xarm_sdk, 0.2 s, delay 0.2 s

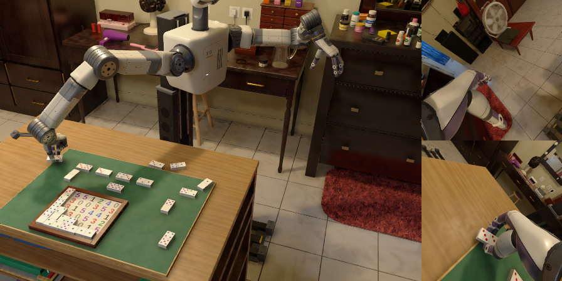R -133 -709 857, -2 3 -100, -67 74 3, 26, tips 15 25 124, 24 65 126, 6 66 125, -10 40 65, -21 40 59. L 569 213 1110, 0 0 -100, -100 0 0, 96, tips 15 12 123, 21 -106 124, 4 -106 125, -13 -107 122, -28 -104 102. Base. Camera 1151 -1399 1814, -50 67 -55, 80 60 2
right.set_servo_cartesian([-133.2, -708.9, 857.0, 178.1, 0.2, -137.9])
right.set_gripper_position(228)
right.move_thumb(14.8, 24.7, 124.3)
right.move_index(23.6, 65.2, 125.5)
right.move_middle(6.3, 65.6, 125.2)
right.move_ring(-9.6, 39.9, 65.3)
right.move_little(-21.2, 39.5, 58.6)
left.set_servo_cartesian([569.2, 213.4, 1110.1, 180.0, 0.0, -90.0])
left.set_gripper_position(850)
left.move_thumb(15.0, 12.0, 123.1)
left.move_index(21.1, -105.6, 124.2)
left.move_middle(4.0, -106.2, 125.3)
left.move_ring(-12.6, -106.9, 121.5)
left.move_little(-28.1, -104.4, 102.2)
base.move(0.0, 0.0, 0.0)

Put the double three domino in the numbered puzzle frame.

right.set_servo_cartesian([-134.0, -708.8, 867.1, 178.1, 0.2, -137.9])
right.set_gripper_position(88)
right.move_thumb(15.8, 37.1, 121.3)
right.move_index(22.6, 58.1, 123.5)
right.move_middle(6.1, 60.6, 123.1)
right.move_ring(-9.5, 39.8, 60.0)
right.move_little(-21.0, 39.6, 54.9)
left.set_servo_cartesian([569.3, 214.1, 1110.0, 180.0, 0.0, -90.0])
